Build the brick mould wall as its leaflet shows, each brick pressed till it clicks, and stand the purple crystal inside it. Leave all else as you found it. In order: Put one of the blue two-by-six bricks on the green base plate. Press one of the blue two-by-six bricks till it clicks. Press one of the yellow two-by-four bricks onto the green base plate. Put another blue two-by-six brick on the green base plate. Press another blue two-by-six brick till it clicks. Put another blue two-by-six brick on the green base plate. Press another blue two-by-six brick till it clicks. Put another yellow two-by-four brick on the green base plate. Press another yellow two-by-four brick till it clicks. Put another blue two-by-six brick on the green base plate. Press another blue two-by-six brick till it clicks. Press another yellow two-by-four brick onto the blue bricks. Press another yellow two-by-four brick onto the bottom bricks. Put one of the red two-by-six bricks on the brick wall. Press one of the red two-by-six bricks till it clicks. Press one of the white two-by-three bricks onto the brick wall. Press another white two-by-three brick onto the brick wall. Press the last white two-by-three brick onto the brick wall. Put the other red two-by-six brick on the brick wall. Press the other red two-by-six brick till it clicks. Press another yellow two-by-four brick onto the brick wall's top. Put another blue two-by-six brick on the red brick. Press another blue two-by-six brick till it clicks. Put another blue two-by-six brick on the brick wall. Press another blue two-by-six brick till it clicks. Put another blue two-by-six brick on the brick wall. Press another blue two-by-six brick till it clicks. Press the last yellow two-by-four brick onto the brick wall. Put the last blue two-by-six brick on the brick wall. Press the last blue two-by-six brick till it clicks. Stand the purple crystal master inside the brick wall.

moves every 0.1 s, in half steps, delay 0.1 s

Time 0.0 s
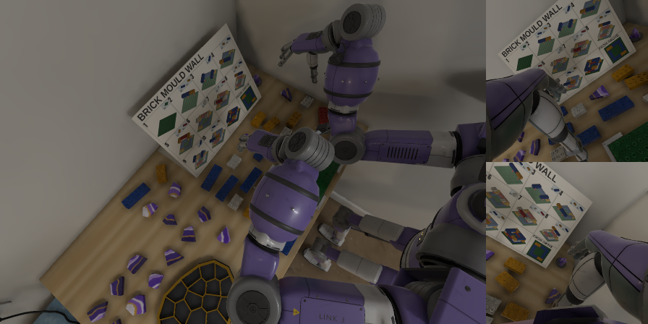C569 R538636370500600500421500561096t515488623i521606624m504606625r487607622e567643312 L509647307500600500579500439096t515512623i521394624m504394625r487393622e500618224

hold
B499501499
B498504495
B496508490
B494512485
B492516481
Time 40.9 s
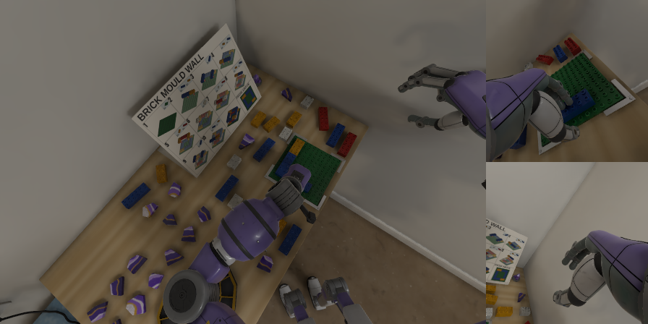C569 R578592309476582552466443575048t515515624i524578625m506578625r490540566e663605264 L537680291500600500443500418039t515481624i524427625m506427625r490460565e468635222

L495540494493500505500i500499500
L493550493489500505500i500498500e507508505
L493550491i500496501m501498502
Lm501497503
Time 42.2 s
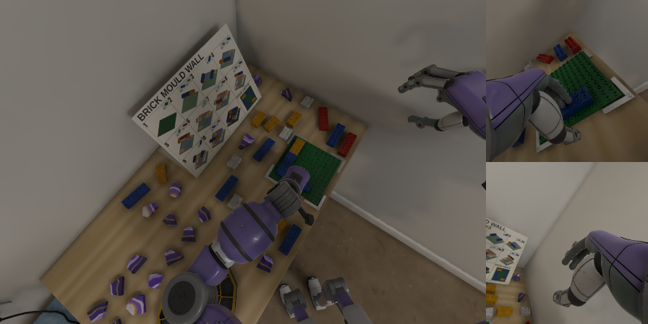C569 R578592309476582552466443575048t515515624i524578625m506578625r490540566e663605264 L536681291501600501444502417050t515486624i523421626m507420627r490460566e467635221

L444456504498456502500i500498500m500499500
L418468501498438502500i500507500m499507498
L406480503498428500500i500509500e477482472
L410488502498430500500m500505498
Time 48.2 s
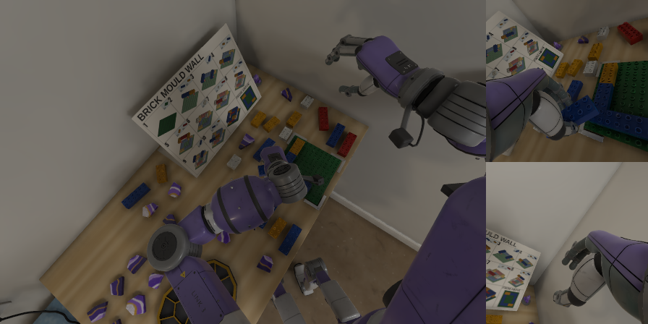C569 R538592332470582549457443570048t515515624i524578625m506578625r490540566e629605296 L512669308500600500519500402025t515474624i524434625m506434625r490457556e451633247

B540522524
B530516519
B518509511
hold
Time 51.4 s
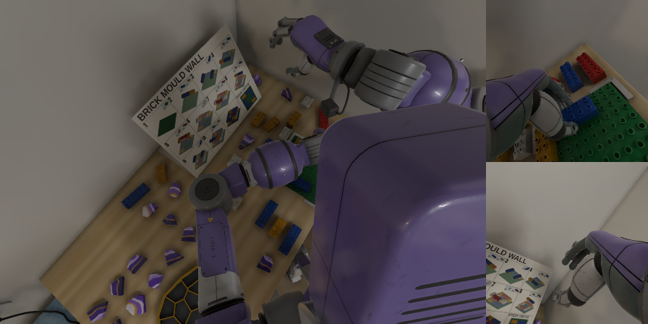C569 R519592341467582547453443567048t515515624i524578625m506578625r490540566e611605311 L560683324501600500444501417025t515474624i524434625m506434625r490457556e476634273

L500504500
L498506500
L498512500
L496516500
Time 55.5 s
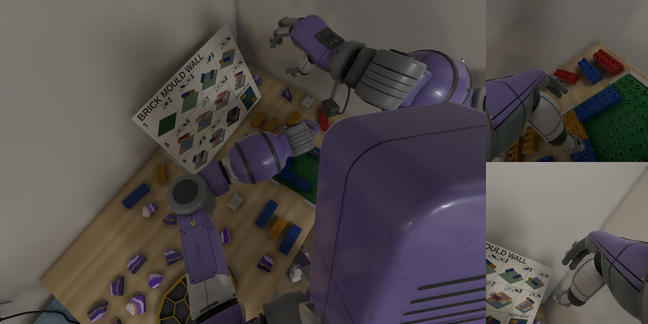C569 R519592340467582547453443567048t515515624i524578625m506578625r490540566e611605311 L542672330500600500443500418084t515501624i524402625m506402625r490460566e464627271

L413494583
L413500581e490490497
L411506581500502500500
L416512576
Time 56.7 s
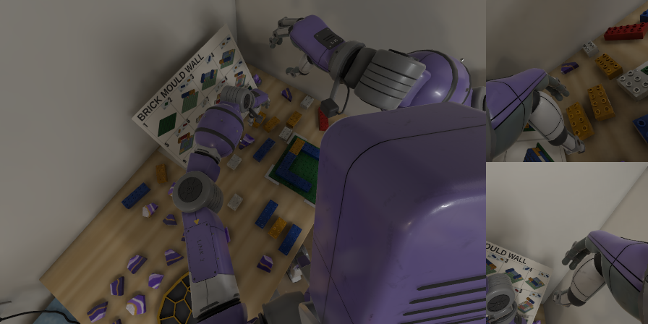C569 R519592341467582547453443567048t515515624i524578625m506578625r490540566e611605311 L509679361500600500442500419081t515501624i524405626m507405625r490460566e470627273

L502514500t500495500i500504500m500505500e500500500
L504530498e502502500
L504532500t500495500i500504500m500505500
L502526500t500495500i500504500m500505500
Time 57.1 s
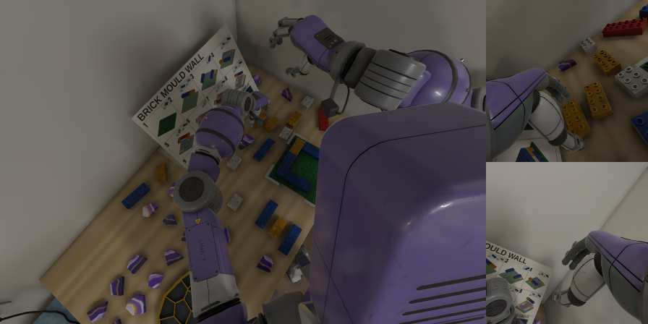C569 R519592341467582547453443567048t515515624i524578625m506578625r490540566e611605311 L509683361500600500442500419073t515497624i524408626m507409625r490460566e470627273

L500518500t500495500m500505500
Lt500496500i500504500m500505500
L500502500t500496500i500504500m500505500
Lt500496500i500504500m500505500
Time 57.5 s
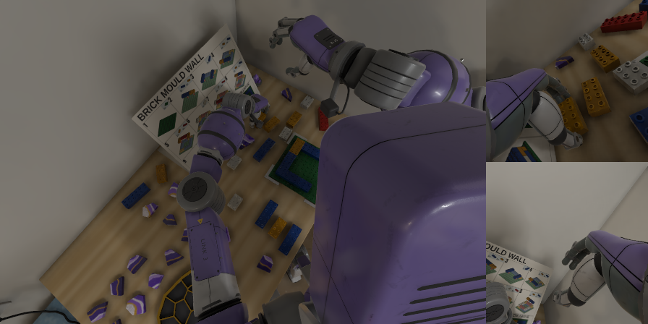C569 R519592341467582547453443567048t515515624i524578625m506578625r490540566e611605310 L509686361500600500442500419063t515492624i524413626m507415625r490460566e471629273

Lt500501500i500504500m499500500
Li500504500m500499500
Lt500494500i500502500m500503500
Lt501478498i499508499m500511498r500500498
L500496500t503464493i498514498m500517496r500500497
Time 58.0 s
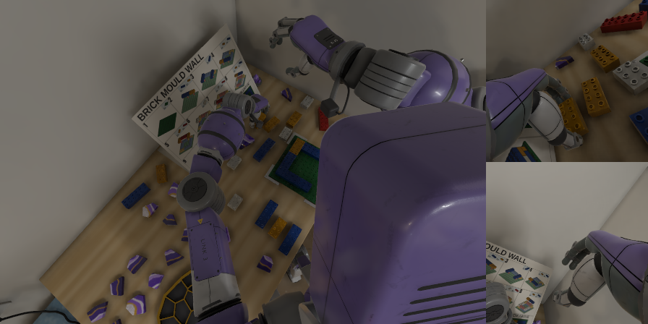C569 R519592341467582547453443567048t515515624i524578625m506578625r490540566e611605310 L509686361500600500442500419059t515491624i524417626m506417625r490460565e471629273

L500476500t503461491i498518497m500519495
L500450498t503461491i499520497m499521495r500500497
L496430484500498500500r500500497
L492420467500496500500
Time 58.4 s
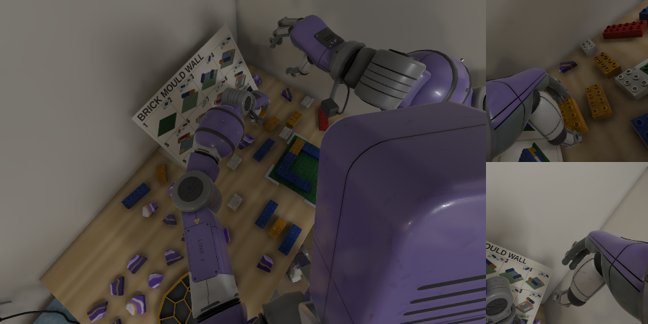C569 R519592341467582547453443567048t515515624i524578625m506578625r490540566e611605310 L509677360500600500442500418057t515490625i524417625m506417625r490460561e467625273

L487428439500492500500r500499497e414456470
L484452417500490500500e407462458
L484484417498490500500
L488510433498492498500m500520495r500499498
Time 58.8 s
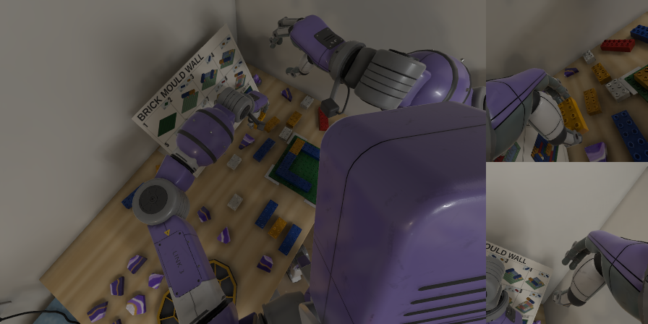C569 R519592340467582547453443567048t515515624i524578625m506578625r490540566e611605310 L507666347499600501447501415057t515490625i524417625m506418625r490459558e452618267

L494514462
L498506486498498500500
L500502498r500499499
hold
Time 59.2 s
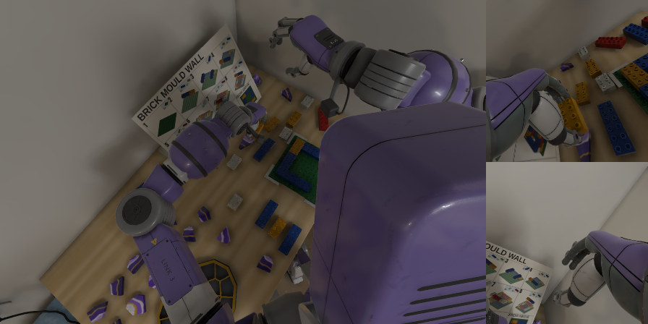C569 R519592341467582547453443567048t515515624i524578625m506578625r490540566e611605310 L506668340500600501450500414057t515490625i524417625m507417625r490458557e445619262

hold
hold
B496498498
B487494493
B475487485
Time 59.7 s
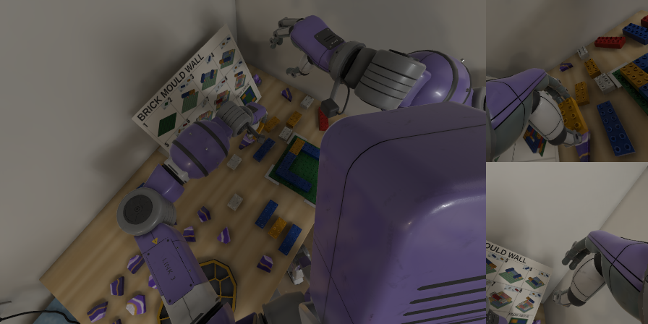C569 R520592340468582547454443568048t515515624i524578625m506578625r490540566e612605310 L506669340500600500449500414057t515490625i524417625m507417625r490457556e446619262

B462481478
B452477472
B447475469
B446474468
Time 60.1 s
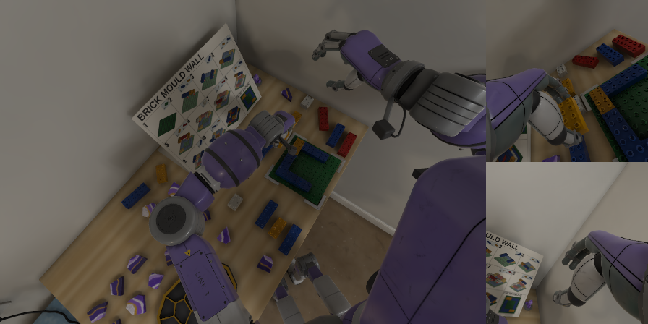C569 R545592329471582549459443571048t515515624i524578625m506578625r490540566e630605295 L531668329500600500443500418057t515490625i524417625m507417625r490457556e462619257

B448475470
B454478473
B464483479
B476489485
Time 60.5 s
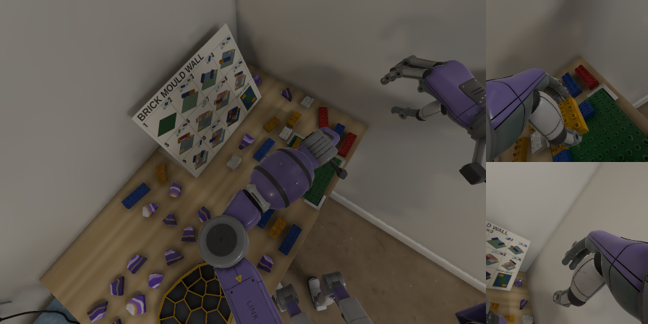C569 R574592312475582552465442574048t515515624i524578625m506578625r490540566e657605271 L560668314499600500436500423057t515490625i524417625m507417625r490457556e485619248

B490495493
hold
hold
hold
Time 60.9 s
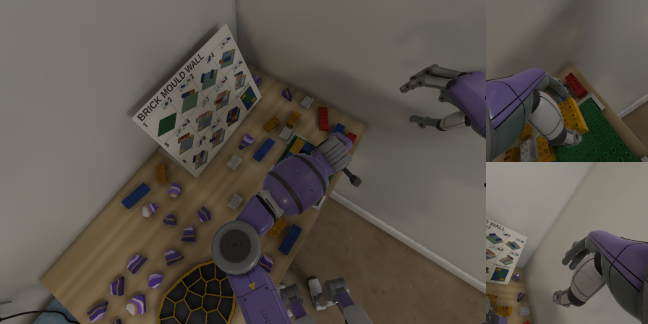C569 R579592309476582552466443575048t515515624i524578625m506578625r490540566e664605263 L565668311500600500435500424057t515490625i524417625m507417625r490457556e492619245

hold
hold
hold
hold
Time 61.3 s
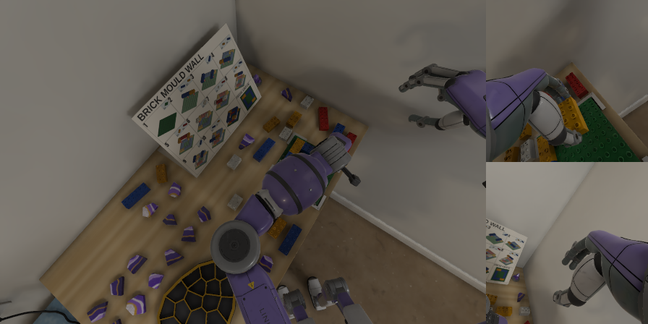C569 R578592309476582552466443575048t515515624i524578625m506578625r490540566e664605263 L565668311500600500435500424057t515490625i524417625m507417625r490457556e492619245

L489490473500496500500
L477484444500492500500
L467502423500488500500
L465532420498488500500
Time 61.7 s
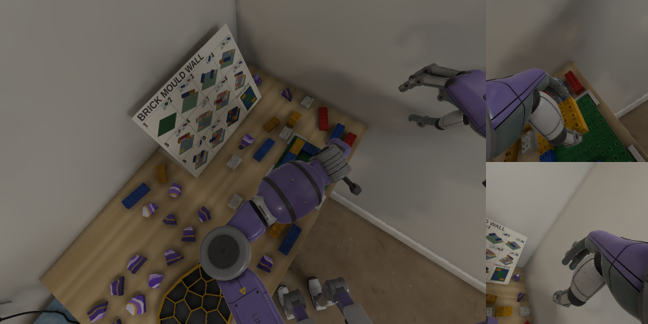C569 R579592309476582552466443575048t515515624i524578625m506578625r490540566e664605263 L561667301500600501439500421057t515490625i524417625m507417625r490457556e484618240

L473554437498492500500
L483564460498494500500
L494558483e493526489
L497546494e500518496
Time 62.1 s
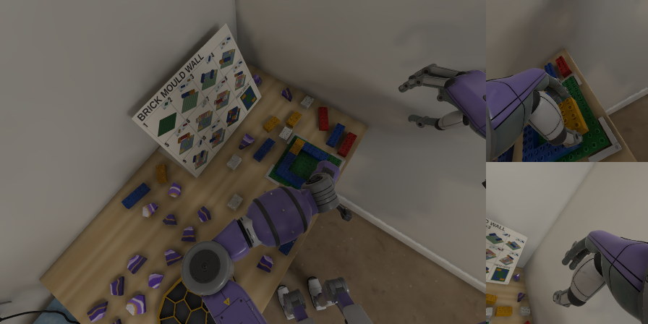C569 R578592309476582552466443575048t515515624i524578625m506578625r490540566e664605263 L557678292500600500443500418057t515490625i524417625m507417625r490457556e478623235

L500526500e502510500
hold
hold
hold
L498502500
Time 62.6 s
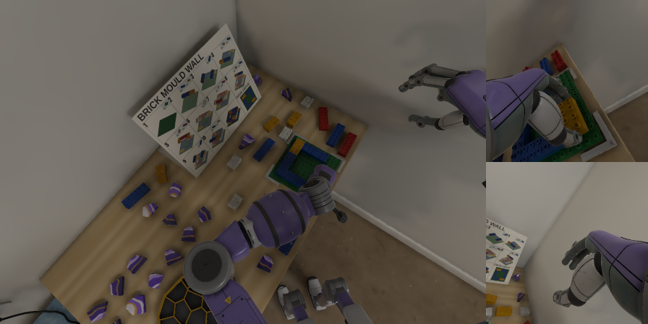C569 R579592309476582552466443575048t515515624i524578625m506578625r490540566e664605263 L557683292500600500443500418057t515490625i524417625m507417625r490457556e478626235

L496504502502502500500
L496506502
L498506500
L500506500
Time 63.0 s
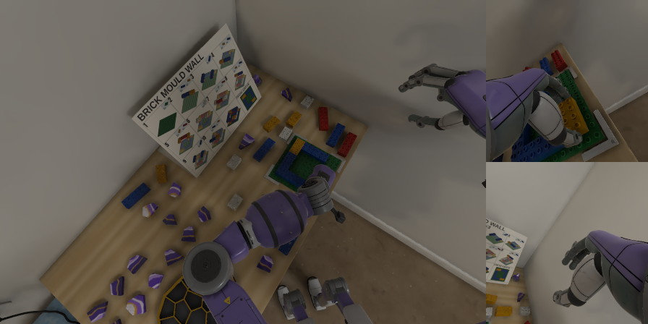C569 R578592309476582552466443575048t515515624i524578625m506578625r490540566e664605263 L556683292500600501442500418057t515490625i524417625m507417625r490457556e477626235

L500506500
L498512498498500500500
L496520496
L496530496498500502500
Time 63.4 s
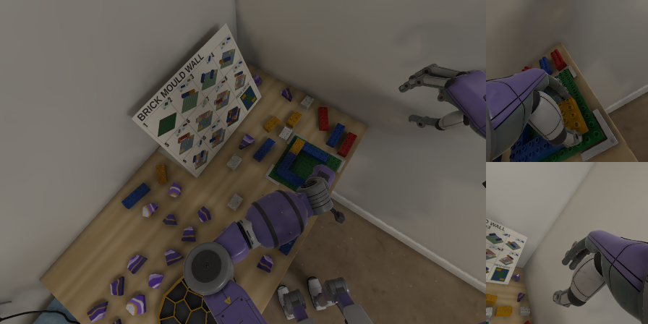C569 R579592309476582552466443575048t515515624i524578625m506578625r490540566e664605263 L556684292500600500442500418057t515490624i524417625m507417625r490457556e478627234

L493540495496498502500
L493540495
L493536495
L496518496498500500500
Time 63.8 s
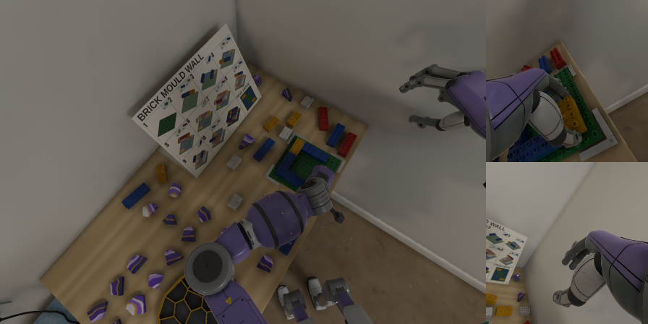C569 R579592309476582552466443575048t515515624i524578625m506578625r490540566e664605263 L556685292500600500443500418057t515490624i524418625m507418624r490457556e478628234

L498506498500500500500
L498504498
hold
hold
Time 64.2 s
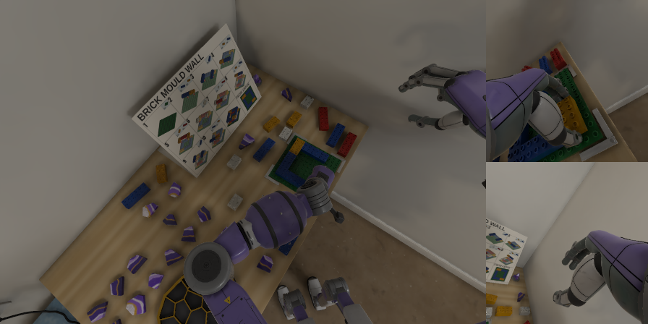C569 R579592309476582552466443575048t515515624i524578625m506578625r490540566e664605263 L556685292500600500443500418057t515490624i524418625m507418625r490457556e477628234

hold
L500502500t502470495i498514499m499515497
L500500500t500489500i499505500m500505500
Lt500501500i500499500m500499500
L500498500t500501500
L500480500t500501500i500498500m500498500
L500462498t500502500i500498500m500498500
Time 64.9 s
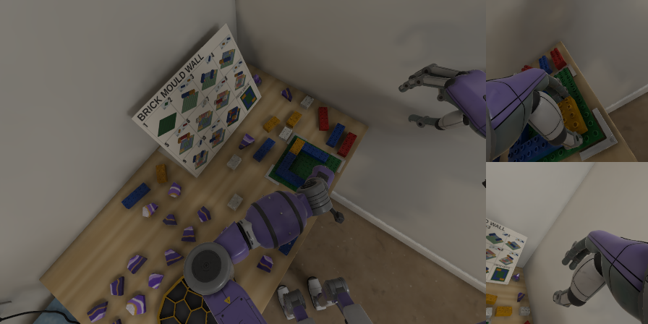C569 R579592309476582552466443575048t515515624i524578625m506578625r490540566e664605263 L556685292500600500443500418062t515493625i524416625m506416625r490457556e477628234

L492464485t500506499i500495500m500495500r500501502
L482480470i500494500m500494500r500501505e474482481
L473494459t500503500i500497500m500497500r500501505
L473504457t500500501m500499500r500501506
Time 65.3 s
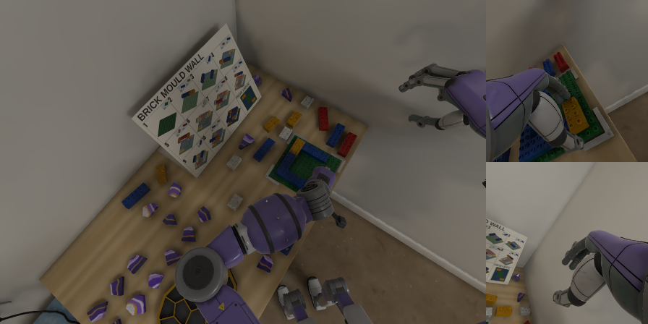C569 R579592309476582552466443575048t515515624i524578625m506578625r490540566e664605263 L554678288500600501443501418073t515498624i524410625m507410625r490458559e474624232

L482510470r500501505
L493512489t500498500r500501504
L498520498496500500500
L498528498494498503500
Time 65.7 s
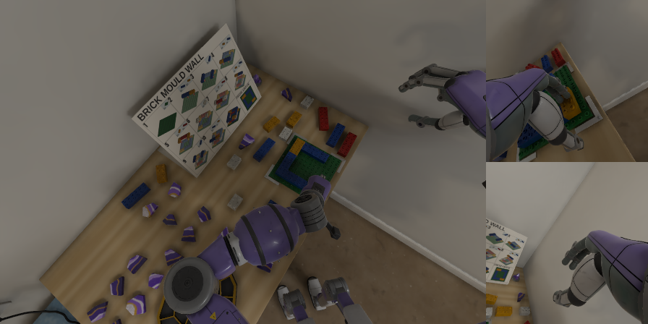C569 R579592309476582552466443575048t515515624i524578625m506578625r490540566e664605263 L550680283500600500443500418071t515497625i524411625m507410625r490460565e470625228

L496534496493498505500
L495540494491500507500i500498500
L496536496491500505500
Li500498501m500499502
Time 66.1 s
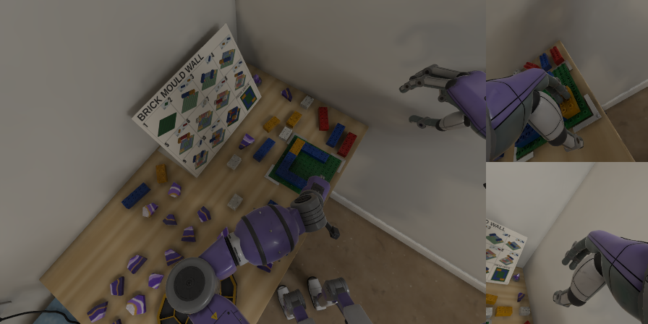C569 R579592309476582552466443575048t515515624i524578625m506578625r490540566e664605263 L550682282500600500443500418070t515496624i524412625m506411624r490460566e470626228

Lm500498502
Li500497501
Lm500498502
hold
Ri500501500m500501500 L496532496m500497502
L498518498494500505500i500496500
